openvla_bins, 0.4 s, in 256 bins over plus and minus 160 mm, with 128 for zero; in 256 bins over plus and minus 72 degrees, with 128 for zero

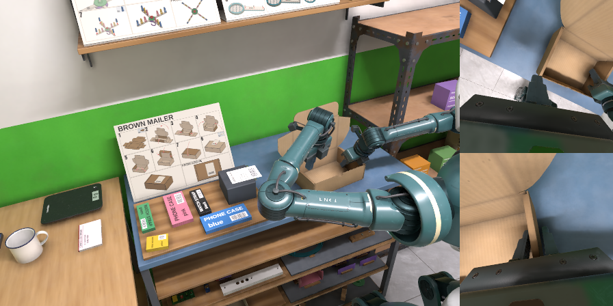R 470 41 1386, -16 44 88, 90 -31 31, 24. L 268 42 1161, 1 68 74, 79 -46 41, 0. Base. Camera 1630, -8 -83 -54

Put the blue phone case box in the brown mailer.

136 107 89 128 128 129 74 93 162 109 113 81 85 93 128 128 128
